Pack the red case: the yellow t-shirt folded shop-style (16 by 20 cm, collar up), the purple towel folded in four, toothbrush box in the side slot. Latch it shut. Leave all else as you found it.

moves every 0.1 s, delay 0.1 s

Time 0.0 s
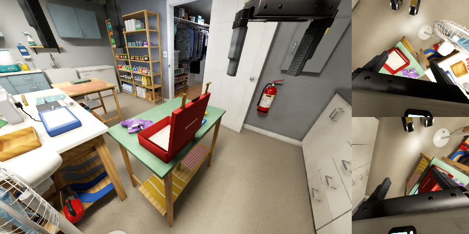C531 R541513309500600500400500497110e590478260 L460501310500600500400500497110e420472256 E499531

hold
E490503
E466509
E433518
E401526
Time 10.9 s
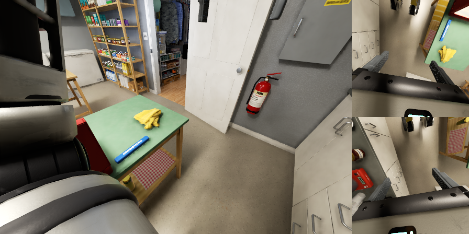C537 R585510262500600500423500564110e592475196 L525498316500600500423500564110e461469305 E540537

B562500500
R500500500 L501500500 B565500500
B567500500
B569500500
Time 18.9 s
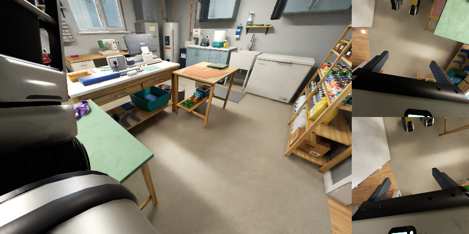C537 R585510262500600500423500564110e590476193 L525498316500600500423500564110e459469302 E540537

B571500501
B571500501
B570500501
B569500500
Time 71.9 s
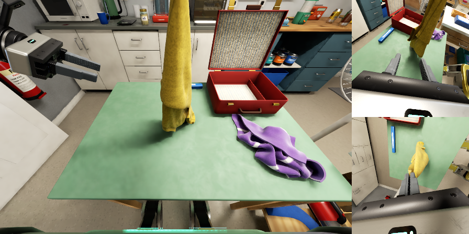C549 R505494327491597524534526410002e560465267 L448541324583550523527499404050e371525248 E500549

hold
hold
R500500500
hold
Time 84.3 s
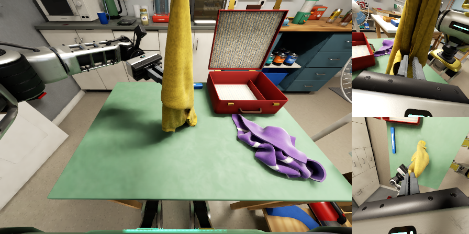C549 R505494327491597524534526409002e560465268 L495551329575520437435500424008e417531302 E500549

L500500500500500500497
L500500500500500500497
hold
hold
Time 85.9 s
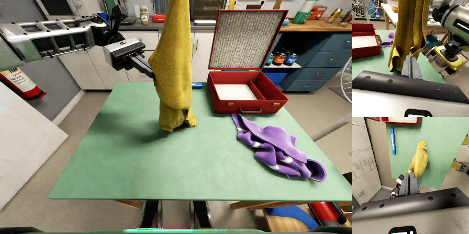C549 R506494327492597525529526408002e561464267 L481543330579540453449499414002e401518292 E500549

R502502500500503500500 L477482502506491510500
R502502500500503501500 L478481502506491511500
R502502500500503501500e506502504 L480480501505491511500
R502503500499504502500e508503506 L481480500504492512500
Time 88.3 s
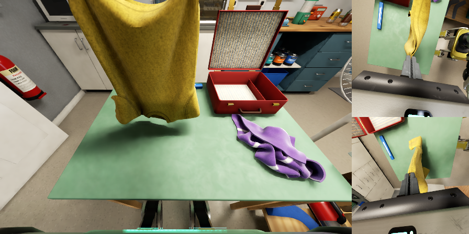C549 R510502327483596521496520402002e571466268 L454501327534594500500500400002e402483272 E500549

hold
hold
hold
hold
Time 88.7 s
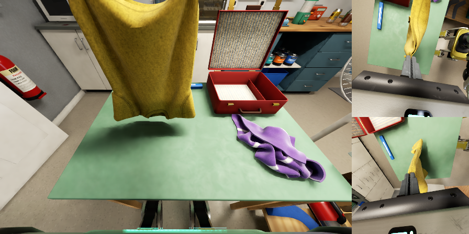C549 R510502327483596521496520402002e571466268 L454502327534594500500500400002e402483272 E500549

hold
hold
hold
hold
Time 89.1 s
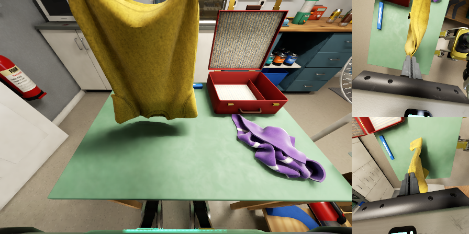C549 R510502327483596521496520402002e571466268 L454502327534594500500500400002e402483272 E500549

hold
hold
hold
hold
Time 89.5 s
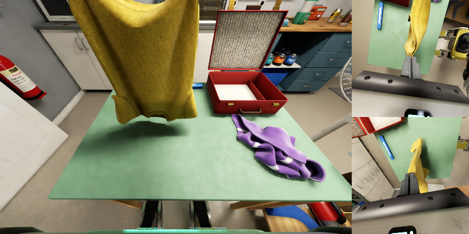C549 R510502327483596521496520402002e571466268 L454502327534594500500500400002e402483272 E500549

hold
hold
hold
hold
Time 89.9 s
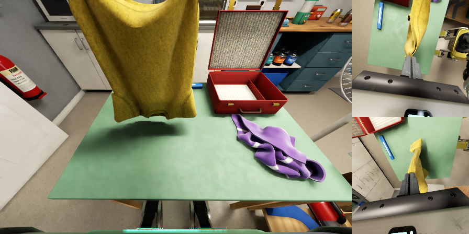C549 R510502327483596521496520402002e571466268 L454502327534594500500500400002e402483272 E500549

hold
hold
hold
hold
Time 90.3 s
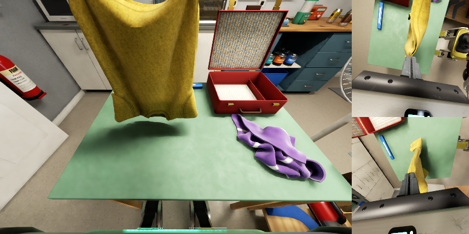C549 R510502327483596521496520402002e571466268 L454502327534594500500500400002e402483272 E500549

hold
hold
hold
hold
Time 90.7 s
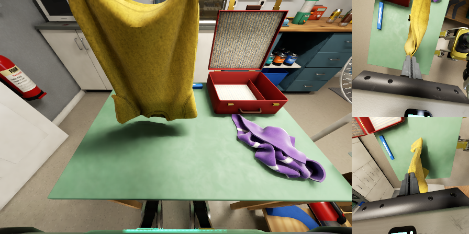C549 R510502327483596521496520402002e571466268 L454502327534594500500500400002e402483272 E500549

hold
hold
hold
hold
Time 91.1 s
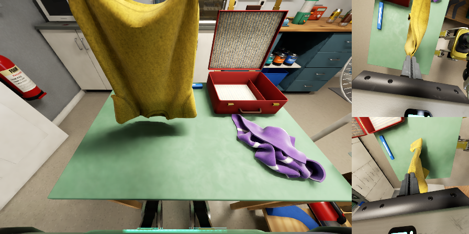C549 R510502327483596521496520402002e571466268 L454502327534594500500500400002e402483272 E500549

hold
hold
hold
hold
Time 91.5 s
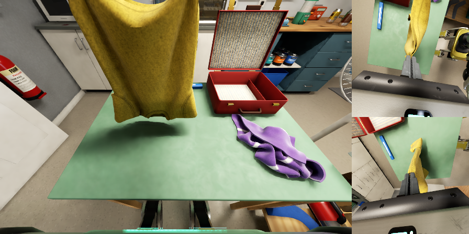C549 R510502327483596521496520402002e571466268 L454502327534594500500500400002e402483272 E500549

hold
hold
hold
hold
hold
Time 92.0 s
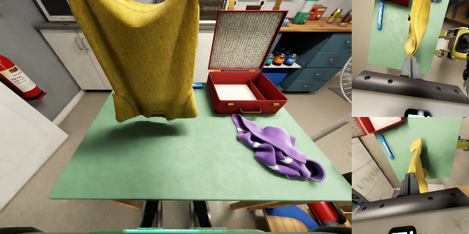C549 R510502327483596521496520402002e571466268 L454502327534594500500500400002e402483272 E500549

hold
hold
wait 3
L500501500e500497497
Le499495497
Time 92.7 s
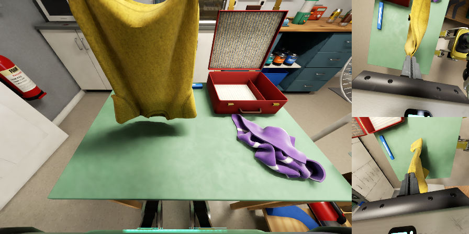C549 R510502327483596521496520402002e571466268 L454502327534594500500500400002e402482271 E500549

R500501500e503495500 Le497495498
Re504492500 Le495494499
Re504489501 Le494493499
Re505487501 Le493491499
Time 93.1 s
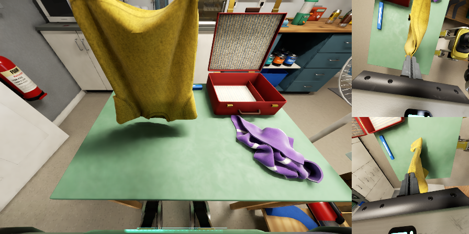C549 R510505327483596521496520402002e572466268 L454505327534594500500500400002e400483271 E500549

Re505485501 L500501500e492490499
Re505484501 Le492489499
Re505483502 Le492488499
Re505482502 Le492487499
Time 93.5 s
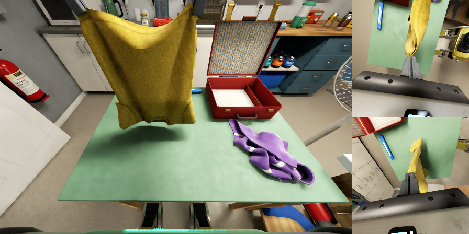C549 R510512327483596521496520402002e574468268 L454512327534594500500500400002e398486270 E500549

Re504482502 Le493486499
Re504483503 Le493487499
Re503483503 Le493487499
Re503483503 Le494487500
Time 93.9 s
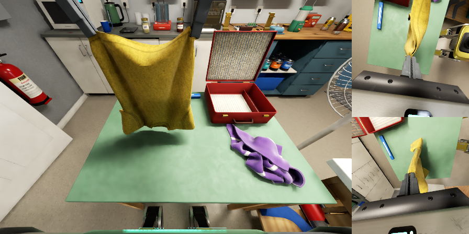C549 R510522327483596521496520402002e576468270 L454522327534594500500500400002e394489270 E500549

Re502484503 Le495488500
Re501486502 L500499500e496490500
Re501488502 Le496491500
R500499499e501490502 Le497493500
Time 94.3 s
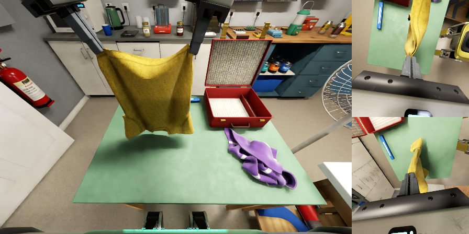C549 R510529327483596521496520402002e576470271 L454529327534594500500500400002e393492270 E500549

Re501493501
R500499500
hold
hold
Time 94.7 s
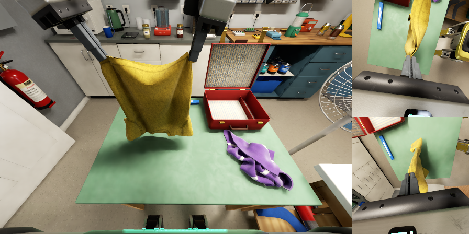C549 R510532327483596521496520402002e577470272 L454532327534594500500500400002e392493270 E500549

hold
hold
L500499500
hold
hold
R500500500
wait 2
R501500504 L500500504501499500500
R501500508501499500500 L501500508503499501500
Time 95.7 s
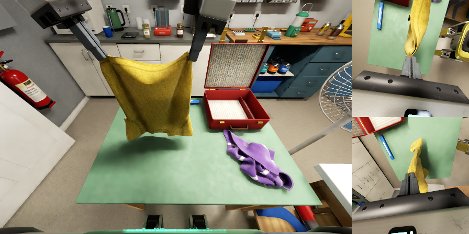C549 R510532327483596521496520402002e577470272 L454532327534594500500500400002e392493270 E500549

R502501514502499499500 L501501514504500502500
R503501518503499499500 L502501518505500502500
R504502521503498499500 L502501522506499502500
R505501523503498499500 L502501523507499502500
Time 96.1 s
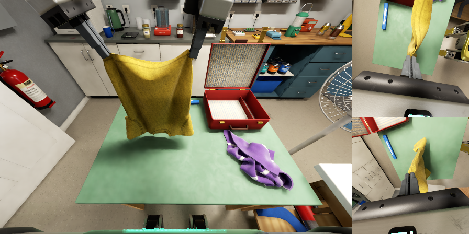C549 R511533334483596523498523403002e575472275 L455533333532595506500507400002e395492274 E500549

R505501524503498499500 L502501524507500502500e509495508
R504501525504498499500 L502501525507499502500
R504502525504498499500 L502502525507499503500
R504502524503499499500 L502502524507499503500
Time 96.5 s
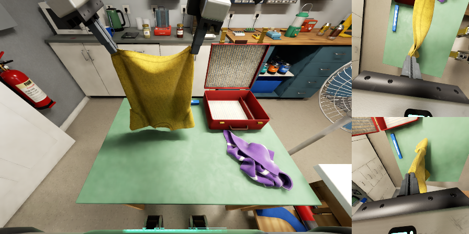C549 R513534344484595527502528404002e573476280 L456534344529594516501517401002e399492278 E500549

R505501524503499499500 L502501524507499502500
R505501524504498499500 L502501524508500502500
R504501524504498499500 L502501524508500503500
R504501524503498498500e497513513 L502500524507499503500
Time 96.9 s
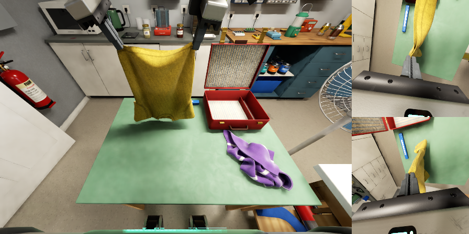C549 R515535355485594531505532406002e571479285 L456535355525593527501527404002e403492282 E500549

R504501522503498499500e498514513 L502501523506499502500
R504501521503499499500 L502501520506500502500
R502500516503499499500 L501500515505500501500
R501500511 L500500511504499501500
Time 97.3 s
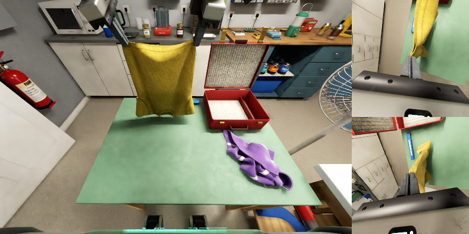C549 R517535364486593534508535407002e570483288 L457535364522592534500535406002e407492284 E500549

R501500506 L500500506
R501500502501500500500
hold
hold
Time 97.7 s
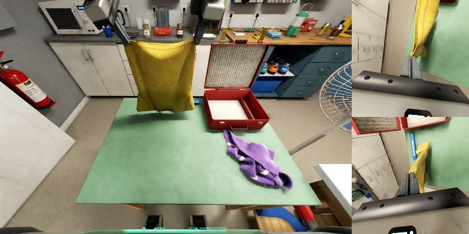C549 R517535367486592536509537408002e569484290 L457535367520591537501538408002e408492285 E500549

hold
hold
hold
hold
